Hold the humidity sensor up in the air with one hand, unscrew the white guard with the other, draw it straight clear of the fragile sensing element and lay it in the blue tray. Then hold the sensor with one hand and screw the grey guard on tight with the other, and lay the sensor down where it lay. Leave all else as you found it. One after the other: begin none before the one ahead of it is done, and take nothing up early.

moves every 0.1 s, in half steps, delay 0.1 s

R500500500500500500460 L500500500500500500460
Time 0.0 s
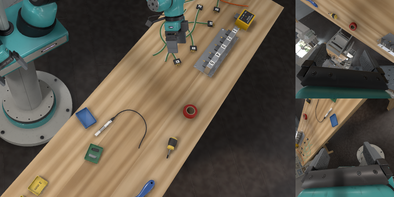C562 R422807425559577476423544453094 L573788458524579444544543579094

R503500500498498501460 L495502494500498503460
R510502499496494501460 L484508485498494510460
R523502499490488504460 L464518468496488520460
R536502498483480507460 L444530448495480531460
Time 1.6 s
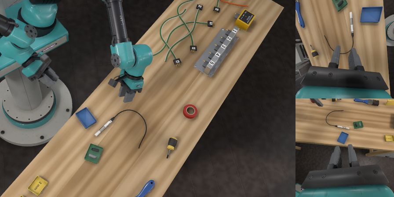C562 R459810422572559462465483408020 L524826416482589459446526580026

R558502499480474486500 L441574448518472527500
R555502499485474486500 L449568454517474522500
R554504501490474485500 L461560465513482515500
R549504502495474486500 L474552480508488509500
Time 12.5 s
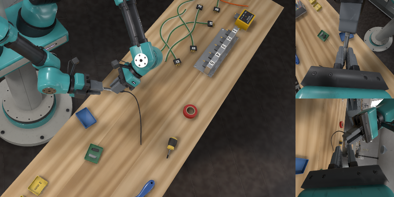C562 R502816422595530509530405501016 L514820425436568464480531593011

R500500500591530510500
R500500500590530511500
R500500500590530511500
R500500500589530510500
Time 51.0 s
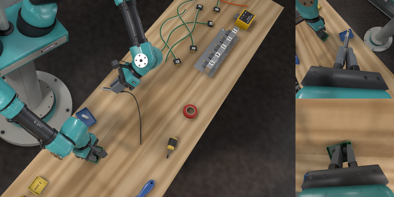C562 R499858367539591483460500408015 L513820425436568464481531593011

hold
hold
R500506500498500501485
hold
hold
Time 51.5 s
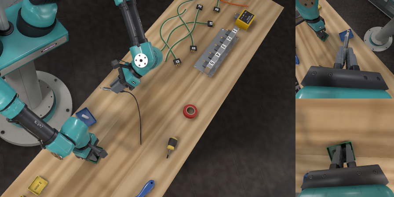C562 R499858367538591483460500408011 L513820425436568464481531593011

hold
R500500500
R500490500
R497474500
R494454500498498501500
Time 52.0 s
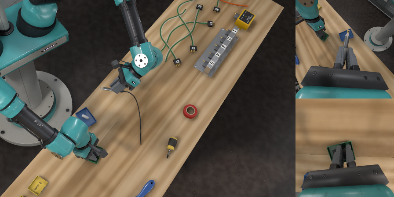C562 R499857367538591483460500408011 L514820425436568464481531593011

R477444504494494511500
R450444510484488525500
R427444517472482538500
R411446526457476551500
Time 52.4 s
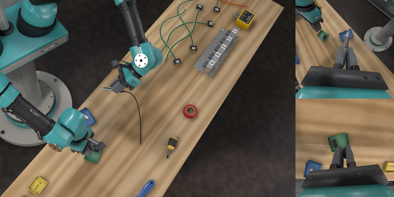C562 R491845368528593477467487407011 L514820425436568464481531593011

R411446533445472559500
R421444538437472561500
R438444544428470558500
R460444551423466552500
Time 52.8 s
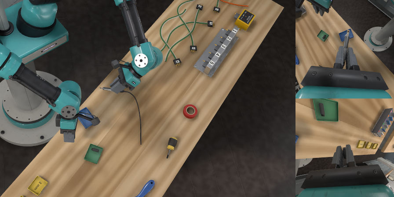C562 R473834376499582443501443418011 L514820425436568464481531593011

R482446558419460544500
R503452564420458533500
R519456573422452523500
R537460585423446515500
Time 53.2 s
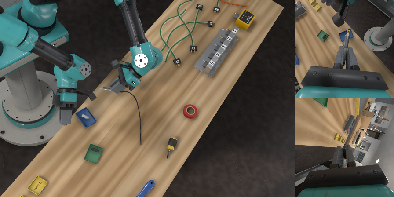C562 R470823389503536407541414468011 L514820425436568464481531593011

R551466594428442503500
R564470603433436490500
R571474602443438484500
R569482591457446482500
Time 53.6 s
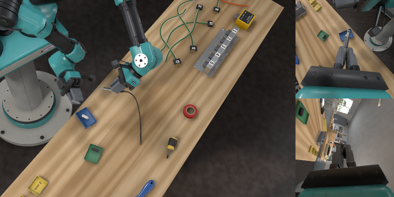C562 R482815409544487411540415533011 L514820425436568464481531593011

R561492572471458483500
R545500543485476489500
R531504520493488495500
R519504510
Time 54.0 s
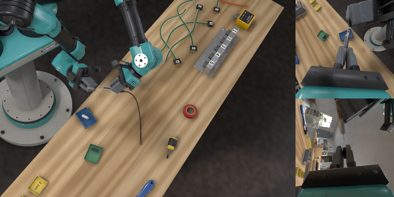C562 R494813421562467429521420556011 L513820425436568464481531593011

R511504504
hold
hold
R500500500
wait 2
R501502502499502498500
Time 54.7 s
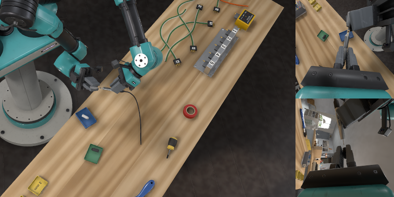C562 R496814422563466430520420557011 L514820425436568464481531593011

R504504505497504497500
hold
R504502502
hold
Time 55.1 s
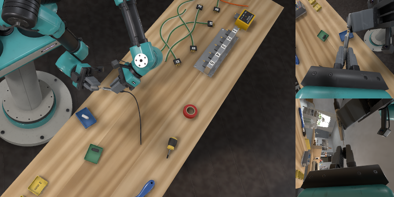C562 R496815422561464429520420557011 L513820425436568464481531593011

hold
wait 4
R503498500501500502500
R506500500
hold
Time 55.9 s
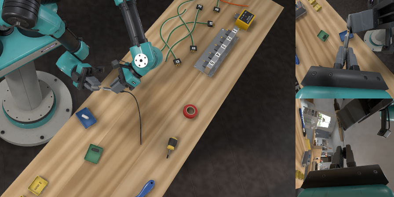C562 R497814423561465429520420557011 L513820425436568464481531593011

R506502500
R508502501
R510504502
R510502502
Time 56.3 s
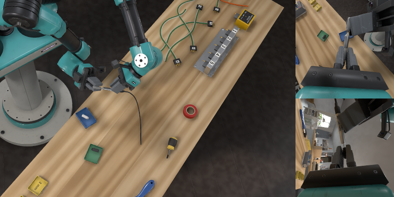C562 R499815423561465429520420557011 L513820425436568464481531593011

R508502501
R508502501
R507502499
R506502500
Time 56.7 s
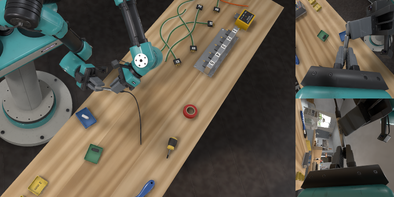C562 R501816423561465429520420557011 L513820425436568464481531593011

R506502500
hold
R503500500
R500500500
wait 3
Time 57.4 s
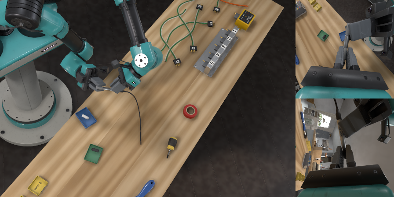C562 R501816423561465429521420557011 L514820425436568464481531593011

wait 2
R500500500506500500500
R503500500511502501500
R503500500521506503500
R503500500528510505500
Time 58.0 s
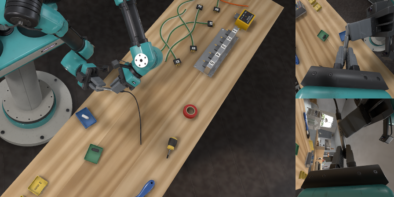C562 R502816423560470426522417551011 L514820425436568464481531593011

R501498502534510505500
R501498502535512504500
R502498499535512504500
R502498499530508503500
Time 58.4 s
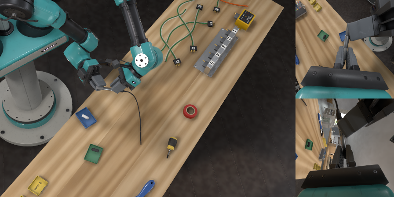C562 R502816423554492416527408527011 L514820425436568464481531593011

R497498500518504503500
R494498500
R496498498502500499500
hold
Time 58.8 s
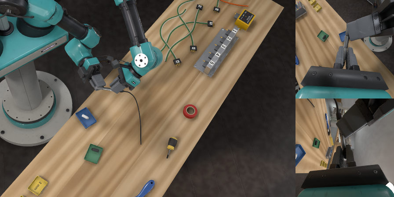C562 R501816423552502414529406515011 L513820425435568464480531593011

hold
R500500500
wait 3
R500500500500500500511
R500498500
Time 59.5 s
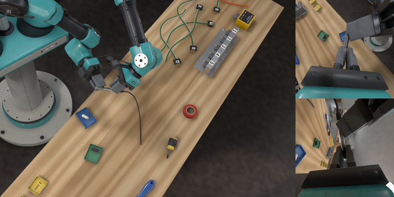C562 R501816423552502414529405515011 L513820425436568464481531593011

hold
R498498501
hold
R500500500500498500500
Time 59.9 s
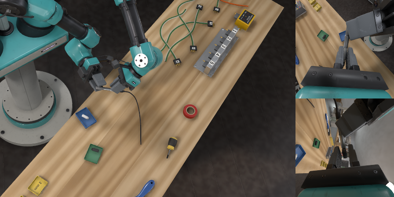C562 R501816423551502414529405515022 L514820425436568464481531593011

R502502499501494502500
R503502497505482503500
R503500497511464506500
R502498496516446510500
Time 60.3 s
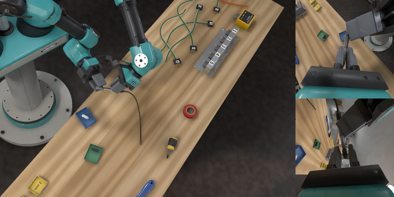C562 R501816423557504418529405515022 L514820425436568464481531593011

R500500497521436511500
R497500500521434511500
R496500501521438511500
R493500501518444511500
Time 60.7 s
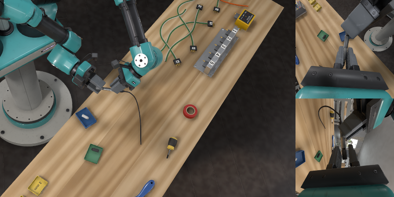C562 R502815422586518451528405515022 L514820425436568464481531593011

R493500501514448509500
R494500500509452508500
R493500498498454507497
R494500500474456507500
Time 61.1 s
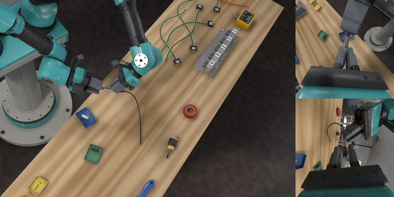C562 R501815422596527490529406517022 L513820425436568464481531593011

R496498501446458502500
R498498501422462497500
R500500500410466491500
R500500500404466488500
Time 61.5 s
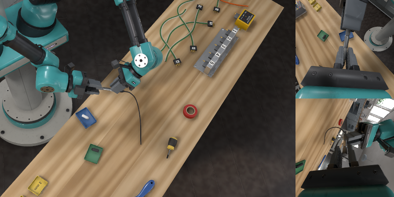C562 R500815422595531508521421558019 L513820425436568464481531593011

R499500498404466488500
R500500500403468490500
R502500499403468490500
R500498500403468490500
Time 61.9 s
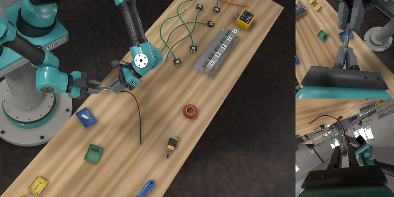C562 R500815422595531508498480598019 L513820425436568464481531593011

R500500500403468490500
R501500502404466488500
R500500500404466488500
R500500500403468490500
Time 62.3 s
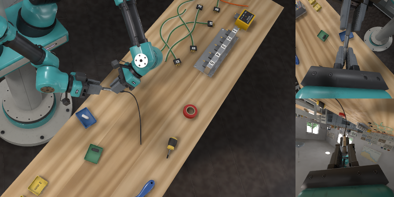C562 R500815422595531509476551582019 L514820425436568464481531593011

R500500500403468490500
R500500500404468488500
R500500500404468488500
R500500500403468490500
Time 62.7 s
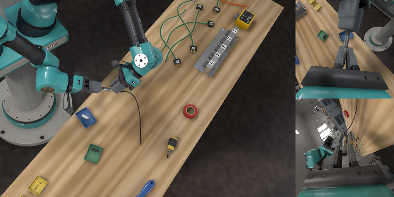C562 R500815422595530509468593519019 L513820425436568464481531593011

R500500500403468490500
R500500500406468490500
R500500500404468488500
R500500500407468488500
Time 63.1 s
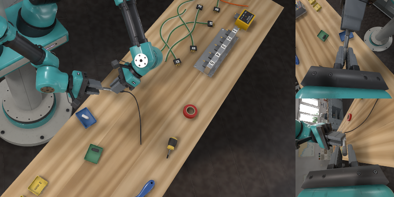C562 R500815422595531508479581445019 L514820425436568464481531593011

R500500500417472491500
R500500500438480493500
R500500500463488498500
R500500500483494499500
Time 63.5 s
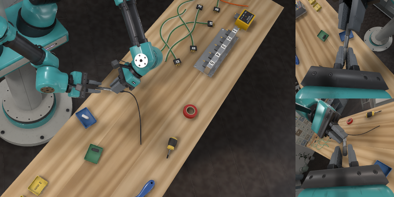C562 R500815422595530508497535407019 L513820425436568464481531593011

hold
hold
hold
hold
R503502500502500499500
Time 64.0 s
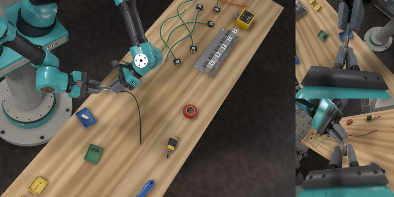C562 R500815422595531508499528404019 L513820425436568464481531593011

R506502500502500496493
R504502499
R502502499500500500494
R500500500500500500500
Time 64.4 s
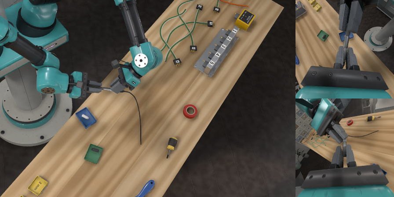C562 R501816422595529509500529404011 L514820425436568464481531593011

R500500500506502500500
R500500500541514504496
R500500500579526508500
R500500500596530512500
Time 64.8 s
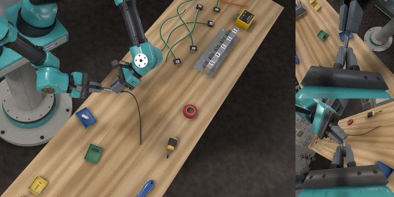C562 R501816422595529508493549413011 L514820425436568464481531593011

R500500500597530510500
R500500500598532512500
R500500500598532512500
R500500500598532512500
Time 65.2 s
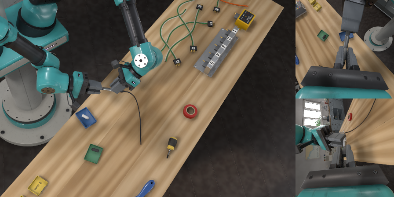C562 R501815422595529508474593472011 L513820425436568464481531593011

R500502500600532511500
R500502500597530510500
R500502500600530511500
R500500500598532512500
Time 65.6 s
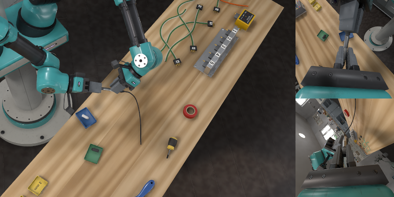C562 R501816422596528509471583548011 L513821425436568464481531593011

R500500500598532512500
R500500500600530513500
R500502500598530512500
R500502500597530510500
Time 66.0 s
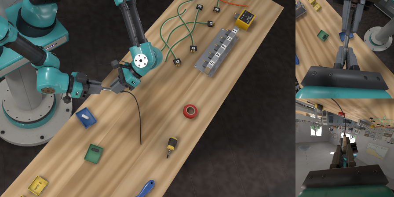C562 R501815422595529509484523596011 L513821425436568464481531593011

R500502500598530512500
R500500500598530512500
R500500500598532512500
R500502500598532512500
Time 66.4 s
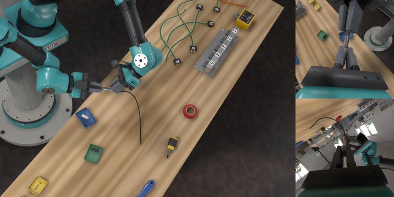C562 R501816422595528509507451587011 L513821425436568465481531593011

R500502500598530512500
R500502500596530512500
R500500500598532512500
R500500500598532512500
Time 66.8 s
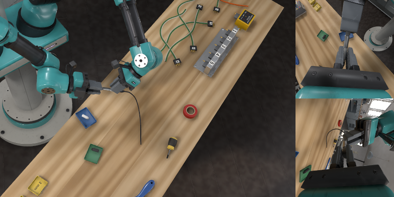C562 R501816422595529509526407527011 L513821425436568465481531593011

R500500500598532512500
R500500500598532512500
R500500500600532511500
R500500500600532511500
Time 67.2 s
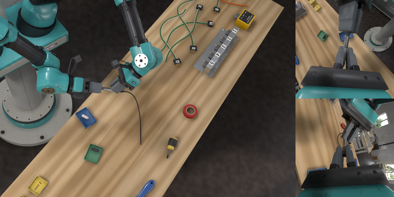C562 R501816422595529509529418450011 L513820425436568465481531593011

R500500500597530510500
R500500500597530510500
R500500500575524509500
R500500500534510505500
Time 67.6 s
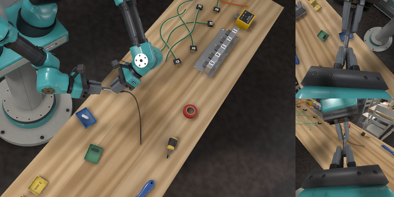C562 R501816422596528509516475405011 L513820425436568464481531593011

hold
hold
R500500500500500500510
R500500500500500500505
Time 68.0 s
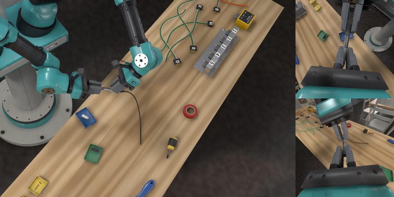C562 R501816422595529509514483403011 L513820425436568464481531593011

hold
R500500500473492497500
R500500500432480493500
R500500500409472490500
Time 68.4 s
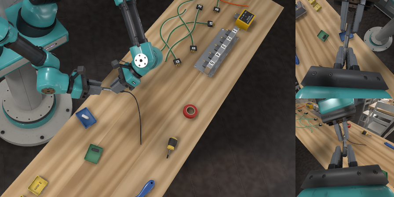C562 R501816422595528509518468407016 L513820425436568464481531593011

R500500500403470490500
R500500500402468488500
R501500502403468490500
R500500500400468489500
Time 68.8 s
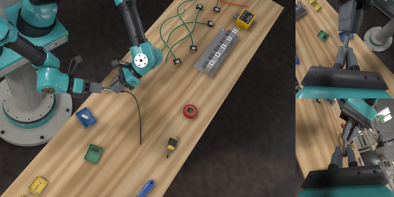C562 R501816422595528509529414458016 L513820425436568464481531593011

R500500500400470489500
R500500500403470490500
R500500500403468490500
R500500500402468488500
